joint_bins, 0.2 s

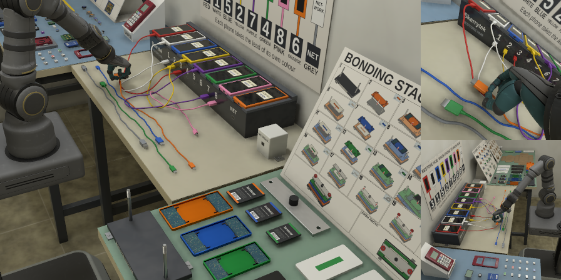R joints -21 3 16 130 -47 19 86, 399 221 27, -4 21 -98, 100 -7 -6, 0, tips 15 32 90, 16 44 91, 5 38 53. Torso joints 473. Base. Camera -94 -1317 802, 41 74 -54, 88 -47 2

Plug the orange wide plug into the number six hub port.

128 126 127 127 129 133 132 0 128 128 128 128 128 128 128 128 128 128 128 128 128
